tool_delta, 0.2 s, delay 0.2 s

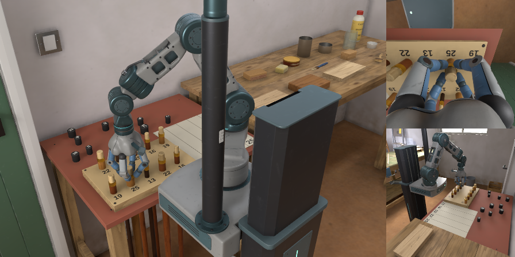R -219 748 972, 0 100 0, -99 0 11, 27, tips 0 -21 157, 22 0 157, 0 25 158, -23 0 157. Base. Camera 827, -1 51 86, 100 2 0

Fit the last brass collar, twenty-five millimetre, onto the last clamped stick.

R492508445500500500518t500489500i509500500m500507499r491500500 B500500500
